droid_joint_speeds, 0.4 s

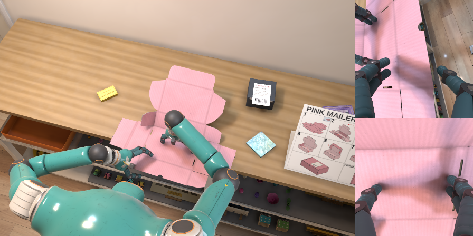R joints 67 27 -49 85 54 -98 149, 506 -64 18, 7 -1 -100, -2 -100 1, 120, tips 0 -69 145, 12 67 147, -12 68 147. L joints 34 47 -45 127 43 -60 46, 381 51 11, 33 -56 -76, -83 20 -51, 86, tips 0 52 146, 12 -51 147, -12 -51 146. Torso joints 468. Base. Camera -222 -340 1459, 50 19 -84, 29 -96 -4

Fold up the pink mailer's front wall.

[0.00, 0.00, 0.00, 0.00, 0.00, 0.00, 0.00, 0.17, 0.000, 0.003, -0.001, 0.000, 0.000, 0.000, 0.000, -0.002, 0.000, 0.17, 0.01, 0.09, -0.05, 0.25, -0.12, 0.04, 0.32, 0.000, 0.000, 0.000, 0.000, 0.000, 0.000, 0.000, 0.000, 0.000, 0.000, 0.000, 0.000, 0.000]
